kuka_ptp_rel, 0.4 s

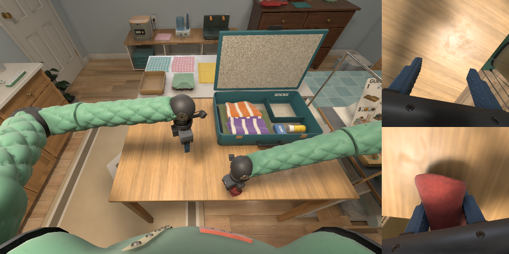R joints 67 51 -122 130 -137 67 -108, 390 -209 816, 0 0 -100, 38 -93 0, 41. L joints 60 35 -83 128 64 -96 15, 507 15 1022, 0 0 -100, -96 -27 0, 71. Torso joints 866. Base. Head 0 52. Camera 121 -19 1620, 62 1 -79, 0 -100 -1

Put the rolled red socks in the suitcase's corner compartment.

R: PTP_REL {A1 -0.13, A2 0.02, A3 -0.03, A4 0.01, A5 -0.26, A6 -0.06, A7 0.09}
R: GRIP(35.5)
